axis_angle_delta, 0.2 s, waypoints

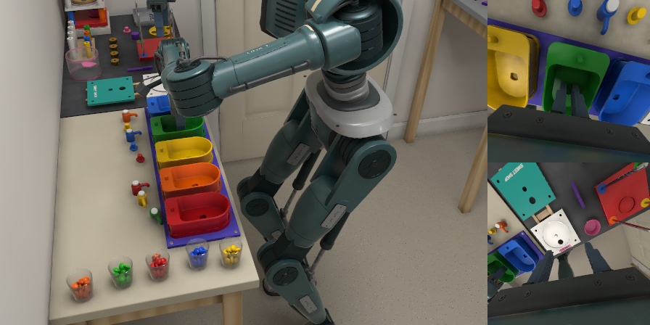R 355 -341 169, 0 0 -100, -30 -95 0, 60. L 357 -39 35, 0 0 -100, -1 -100 0, 10. Base. Camera 456 1056 801, -18 -76 -63, -97 23 0

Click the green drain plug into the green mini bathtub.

right position: 0.0 0.0 0.0
left position: 0.0 0.0 -0.2; gripper: 0.0
base: 0.0 0.0 0.0
